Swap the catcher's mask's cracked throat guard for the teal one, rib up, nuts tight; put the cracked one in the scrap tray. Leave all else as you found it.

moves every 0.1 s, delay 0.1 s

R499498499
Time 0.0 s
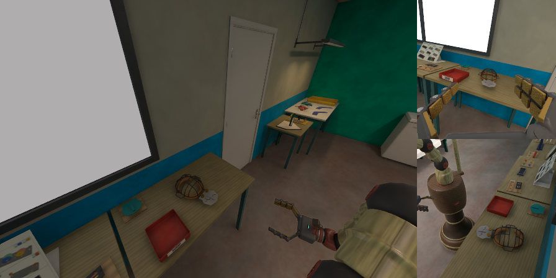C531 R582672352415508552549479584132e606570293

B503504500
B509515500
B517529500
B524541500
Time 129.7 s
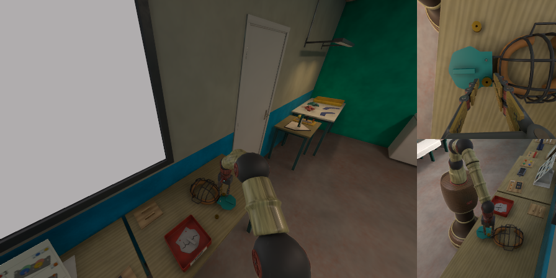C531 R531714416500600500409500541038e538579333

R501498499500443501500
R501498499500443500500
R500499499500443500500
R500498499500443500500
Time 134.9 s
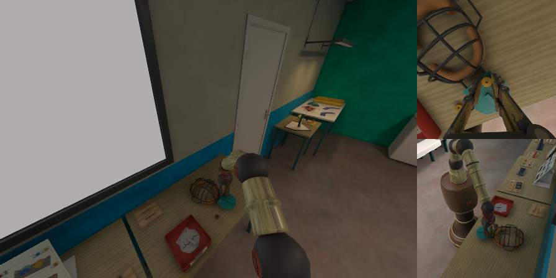C531 R531715416500600501593500536026e538580333

hold
hold
hold
R500498499500477500500
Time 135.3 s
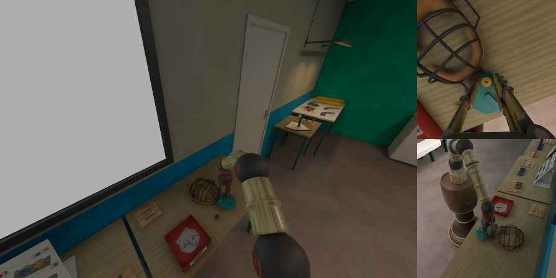C531 R531715416500600501594500535037e538580333

R500496499500454500500
R500496499500444500500
R500496499500443500500
R500496499500443500500
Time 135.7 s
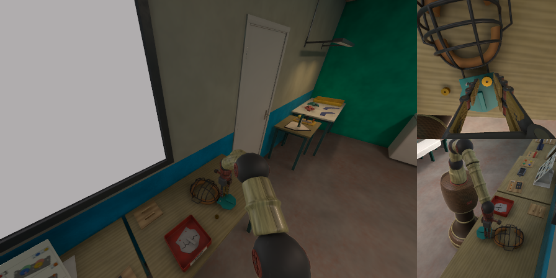C531 R531715416500600500557500582037e538580333

R501496499500443500500
R501497499500443501500
R501498499500443501500
R500498499500443500500
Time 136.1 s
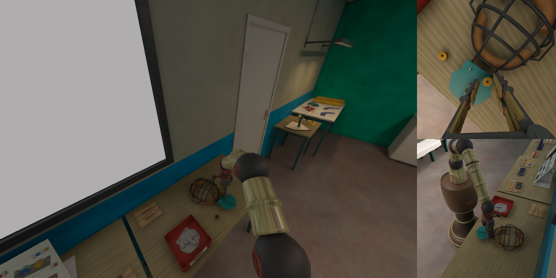C531 R531714416499600500478500598037e538580333

R500498499500443500500
R500498499500443500500
R501498499500443500500
R501498499500443500500
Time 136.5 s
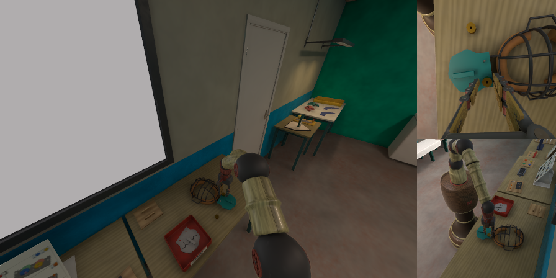C531 R531714416500600500414500550037e538580333

R500498499500443501500
R500499499500443501500
R500499499500443500500
R501499499500443500500
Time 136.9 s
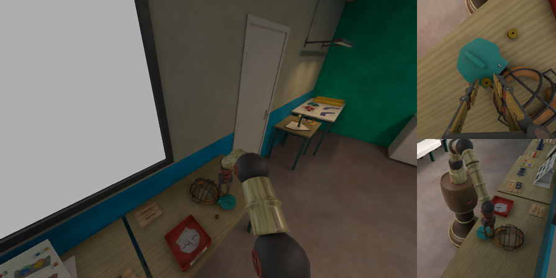C531 R531714416500600499404500471037e538580333

R500498499500443500500
R501498499501443500500
R500498499501442500500
R500498498500443500500
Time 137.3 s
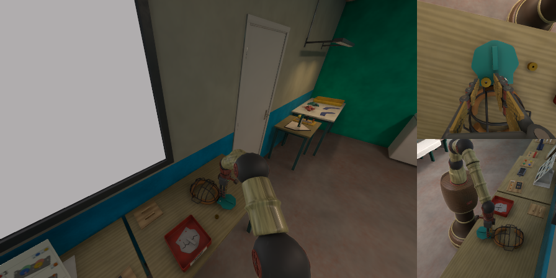C531 R531714416501600500456500410037e538580333

R500498499500443500500
R501499499500443501500
R501500499500443501500
R500501499500443500500
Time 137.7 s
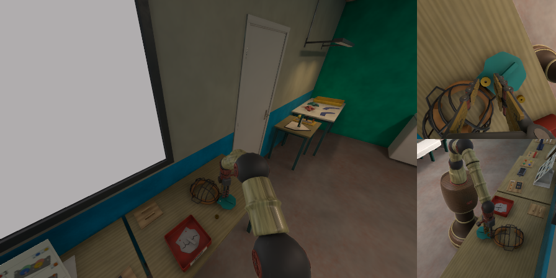C531 R531714416500600500536500407037e538580333

R500501499500443500480
R500501499500443500500
R501500499500447500500
R501500499501465500500
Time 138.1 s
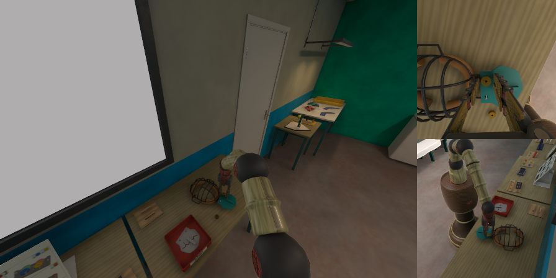C531 R531715416500600500593500463035e538580333

hold
hold
hold
hold
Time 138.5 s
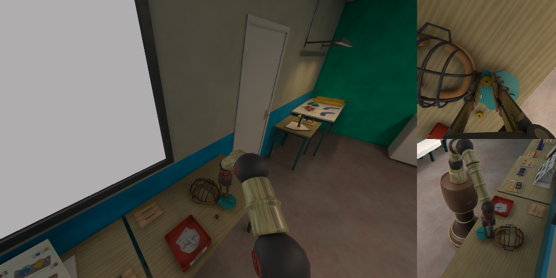C531 R531715416501600501599500483024e538580333

R500499499500523500500
R500500499500546500490
R501500498500556500500
R501500498500557500500
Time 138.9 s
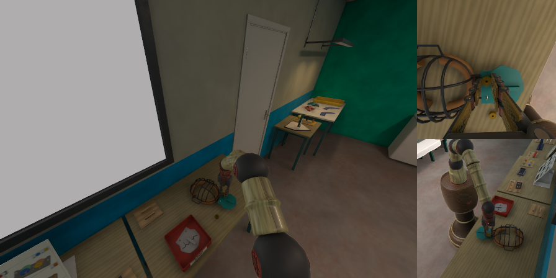C531 R531715416501600500583500445024e538580333

R501500498500557500500
R501500499500557500500
R501500499500557500500
R501500499500557500500
